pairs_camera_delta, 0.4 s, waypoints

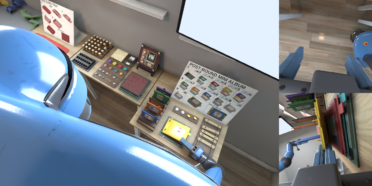R 268 296 844, -66 -56 50, 16 55 82, 5. L -467 -93 887, 0 47 88, 84 47 -25, 94. Base. Camera 938, 0 -47 -88

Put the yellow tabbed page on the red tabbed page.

R: position x=+0 y=+0 z=+0 rotation rx=+0.1 ry=-0.1 rz=+0.0 grip=+21 | L: position x=+0 y=+0 z=+0 | base forward=+0 left=+0 turn_left=+0.0
